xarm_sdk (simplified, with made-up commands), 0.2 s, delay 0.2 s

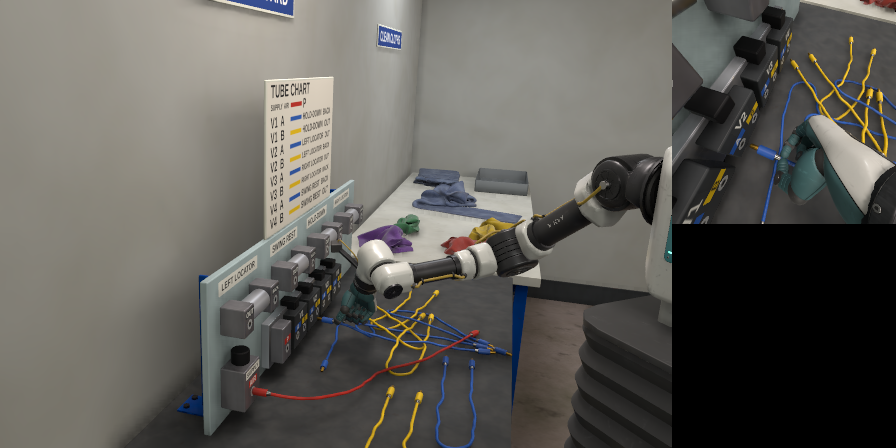R 375 -632 892, 52 -5 -85, -63 -70 -34, 0, tips 18 35 107, 19 50 108, 7 45 62, -10 43 55, -22 43 50. Base. Camera 940 564 1510, -40 -88 -26, -91 41 3
arm.set_servo_cartesian([375.3, -631.8, 892.0, -158.1, -23.4, -51.2])
arm.set_gripper_position(0)
arm.move_thumb(17.6, 35.3, 107.2)
arm.move_index(19.2, 50.2, 108.2)
arm.move_middle(6.8, 45.3, 61.6)
arm.move_ring(-10.3, 43.5, 55.1)
arm.move_little(-22.1, 42.6, 49.9)
base.move(0.0, 0.0, 0.0)

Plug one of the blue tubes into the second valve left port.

arm.set_servo_cartesian([384.7, -640.9, 891.8, -158.3, -22.1, -46.5])
arm.move_thumb(19.5, 49.6, 98.9)
arm.move_index(22.3, 37.1, 98.9)
arm.move_middle(6.8, 45.3, 62.7)
arm.move_ring(-10.6, 43.0, 55.7)
arm.move_little(-22.1, 41.6, 50.9)
base.move(-0.1, -0.1, 0.0)
